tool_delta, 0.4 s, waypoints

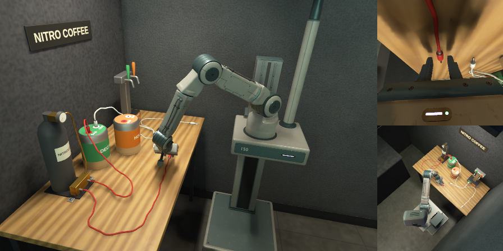R -74 704 1050, 8 77 63, -99 0 13, 30. Base. Camera 738, 2 45 89, 100 -4 0

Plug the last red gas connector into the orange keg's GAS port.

R504501521500500500500 B500500500
